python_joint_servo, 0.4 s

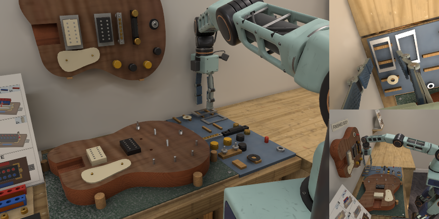R joints -7 73 -24 30 23 79 66, 732 16 65, 0 0 -100, -94 -34 0, 59. Torso joints 391. Base. Camera -209 281 412, 93 -11 -36, -13 -99 -5
arm.servo_j([-0.125, 1.280, -0.412, 0.518, 0.400, 1.386, 1.144])
arm.gripper.move(0.059)
torso.move(0.391)
base.move(0.000, 0.000, 0.000)

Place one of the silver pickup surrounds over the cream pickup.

arm.servo_j([-0.121, 1.297, -0.411, 0.502, 0.403, 1.386, 1.166])
